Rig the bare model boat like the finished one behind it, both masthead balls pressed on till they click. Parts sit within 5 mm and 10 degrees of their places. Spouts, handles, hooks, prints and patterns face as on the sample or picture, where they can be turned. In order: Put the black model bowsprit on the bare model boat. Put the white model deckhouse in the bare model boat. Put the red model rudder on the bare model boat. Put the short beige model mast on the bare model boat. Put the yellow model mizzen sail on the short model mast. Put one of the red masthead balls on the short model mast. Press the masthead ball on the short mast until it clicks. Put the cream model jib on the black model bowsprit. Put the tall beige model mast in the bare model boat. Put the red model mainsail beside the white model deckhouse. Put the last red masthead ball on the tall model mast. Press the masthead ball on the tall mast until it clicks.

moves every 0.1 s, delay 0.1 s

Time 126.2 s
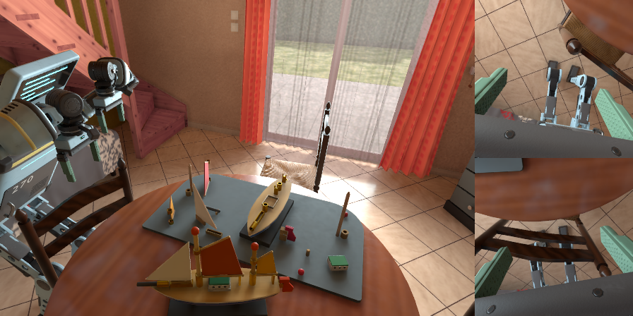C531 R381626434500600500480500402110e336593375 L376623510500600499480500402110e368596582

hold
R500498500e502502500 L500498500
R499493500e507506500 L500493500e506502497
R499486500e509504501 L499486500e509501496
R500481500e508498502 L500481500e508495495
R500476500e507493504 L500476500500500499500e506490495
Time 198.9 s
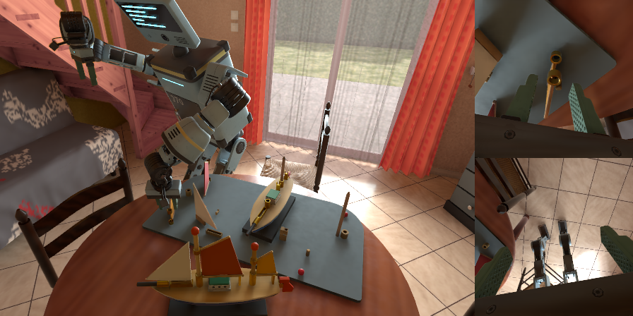C531 R350585533500600500429500571110e329565599 L438676447498597525400499496041e493575461

L500512503500500500460
L500506502
hold
hold
hold
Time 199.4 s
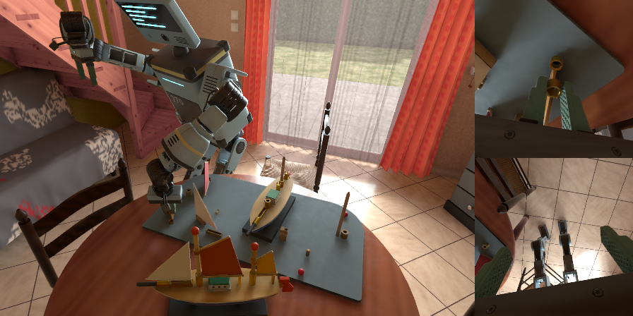C531 R350585533500600500429500571110e329565599 L438681448499597525400500496018e492578460

Le496495500
Le492493500
Le490491501
L500496500
L500489500
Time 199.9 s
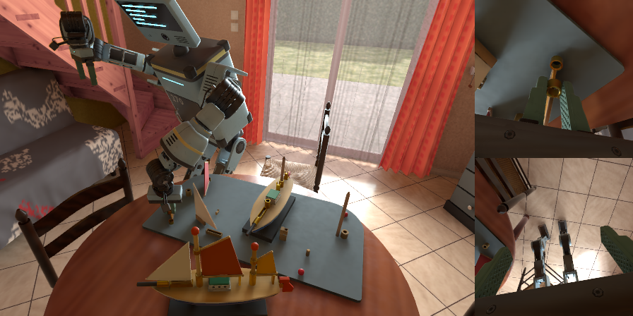C531 R350585533500600500429500571110e329564599 L438681448499597525400500496018e489575461

L501482501
L500474500
L501466500500501500500
L503458501500503500500
L507450503500505500500
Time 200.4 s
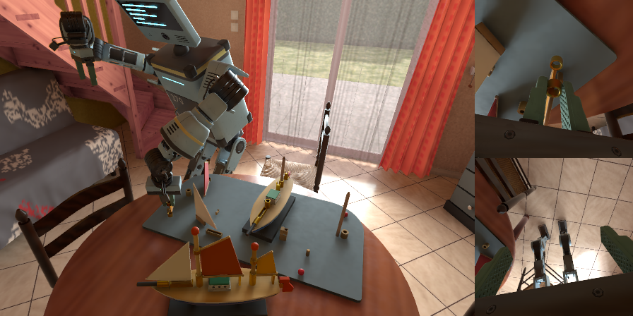C531 R350585533500600500429500571110e329564599 L438672448498597525400499496018e493569462

L511444504501506500500
L518443506501506500500
L525445509500506499500
L534451513500507499500e538483523
L541457515501507499500e543490525
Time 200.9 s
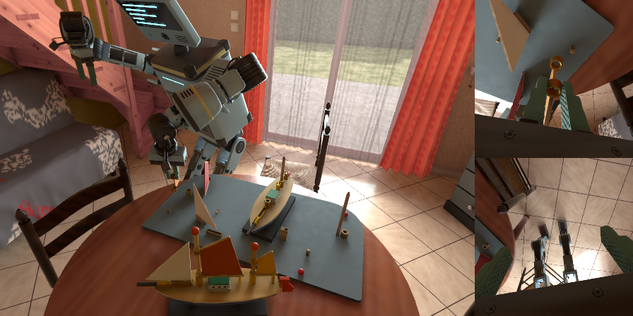C531 R350585533500600500429500571110e329564599 L445643450500597525400498506018e509557470

L544467516501507499500e546502523
L543476515501506500500e545509522
L542484515501505499500e541513521
L541489515500505499500e534504525
L541492515500506499500e527490531
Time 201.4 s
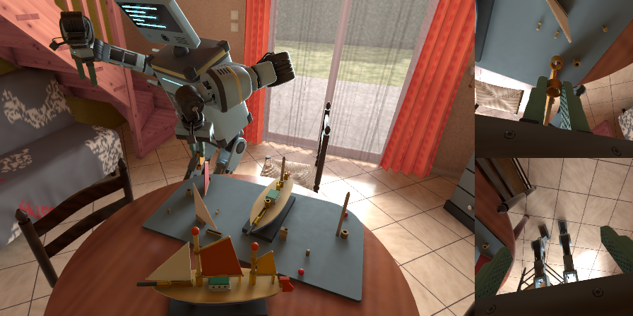C531 R350585533500600500429500571110e329565599 L469624458503597525402498518018e533558481

L543494516501506499500e524488534
L548496517501505499500e525489539
L552498518500506499500e525488545
L556499520500507499500e523487549
L559499521500507499500e520488552
